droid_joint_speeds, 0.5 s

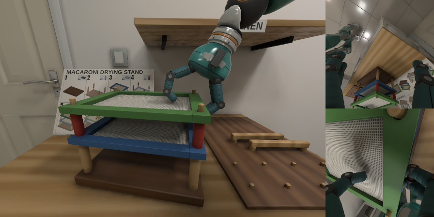R joints -55 136 55 112 -47 38 -29, 419 -196 174, 15 47 -87, -48 -73 -48, 46, tips 0 -32 129, 12 31 130, -12 31 131. L joints 68 77 -35 96 -77 102 43, 456 323 255, 2 -24 -97, 99 10 -1, 126, tips 0 76 146, 12 -74 147, -12 -75 146. Torso joints 481. Base. Head -25 18. Camera 193 -39 260, 86 -40 -30, -42 -91 0

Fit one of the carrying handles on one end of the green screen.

[0.11, -0.09, -0.08, 0.05, -0.06, 0.18, 0.05, 0.64, 0.000, 0.000, 0.000, 0.000, 0.000, 0.000, 0.000, 0.000, 0.000, 0.00, 0.00, 0.00, 0.00, 0.00, 0.00, 0.00, 0.00, 0.000, 0.000, 0.000, 0.000, 0.000, 0.000, 0.000, 0.000, 0.000, 0.000, 0.000, 0.000, 0.000, 0.00, 0.00]
